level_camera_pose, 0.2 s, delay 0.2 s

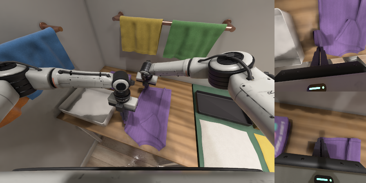R 73 525 496, 9 91 41, 95 4 -30, 3. L -69 495 220, -3 99 -12, 96 -1 -30, 4. Base. Head 0 50. Camera 1337, 0 77 64, 100 0 0
R518631374509591541595504470003 L483624305497599488596499470004 B500500500 E500500

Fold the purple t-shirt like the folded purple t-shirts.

R521629373506591542595507471000 L491618302497599489596500470003
